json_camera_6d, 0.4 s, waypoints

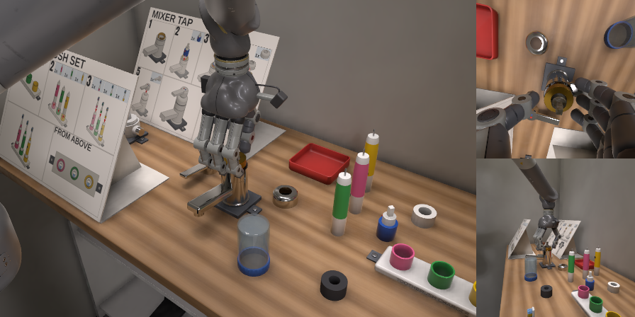R -6 -10 901, 2 83 56, -50 50 -71, 61, tips 0 -39 176, 30 39 177, 0 45 178, -30 39 177. Base. Camera 616, -2 -83 -56
{"arm": {"position": [-0.006, -0.010, 0.901], "rotation": [0.866, 0.264, -0.425, -0.500, 0.498, -0.709], "gripper": 0.061, "thumb": [0.000, -0.039, 0.176], "index": [0.030, 0.039, 0.177], "middle": [0.000, 0.045, 0.178], "ring": [-0.030, 0.039, 0.177]}, "base": [0.000, 0.000, 0.000]}

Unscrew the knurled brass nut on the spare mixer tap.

{"arm": {"position": [-0.009, -0.007, 0.897], "rotation": [0.843, 0.286, -0.456, -0.537, 0.486, -0.690], "gripper": 0.057, "thumb": [0.000, -0.040, 0.176], "index": [0.030, 0.039, 0.178], "middle": [0.000, 0.039, 0.178], "ring": [-0.030, 0.039, 0.178]}, "base": [0.000, 0.000, 0.000]}
